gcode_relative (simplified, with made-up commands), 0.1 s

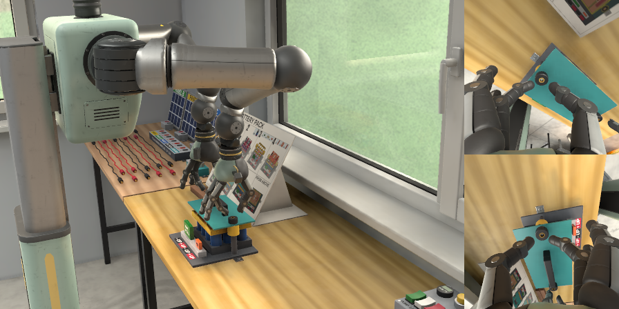R 374 -62 143, 0 0 -100, -99 11 0, 23, tips 0 -21 143, 23 78 144, 0 19 146, -23 81 144. L 374 131 144, 0 0 -100, 57 -82 0, 23, tips 0 21 144, 23 -77 145, 0 -20 146, -23 -79 145. Base. Camera -179 -1441 754, 36 89 -29, 92 -39 -4

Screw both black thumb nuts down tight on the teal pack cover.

T1 G91 G1 X-1.8 Y-2.4 Z12.8 A0.0 B0.0 C0.0 S33.8
T1 M100 (thumb) 0.0 -1.6 -0.1
T1 M100 (index) 0.0 3.4 -3.1
T1 M100 (ring) 0.0 1.6 -1.2
T2 G91 G1 X-2.1 Y9.6 Z11.7 A0.0 B0.0 C0.0 S34.1
T2 M100 (index) 0.0 -3.2 -3.1
T2 M100 (ring) 0.0 -6.1 -4.1
